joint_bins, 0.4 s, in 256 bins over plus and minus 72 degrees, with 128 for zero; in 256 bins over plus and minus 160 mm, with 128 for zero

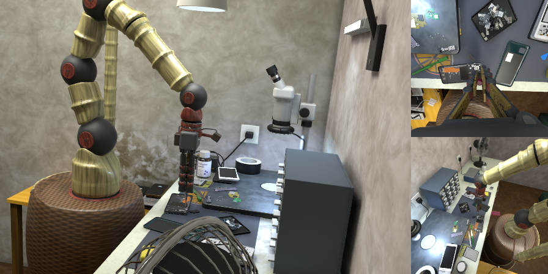R joints 5 -20 29 124 0 47 167, 359 -25 97, -1 0 -100, 14 -99 0, 8. Torso joints 25. Camera 698 -1161 519, -24 95 -22, 96 26 8

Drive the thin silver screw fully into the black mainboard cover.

128 128 128 128 127 129 67 0 128
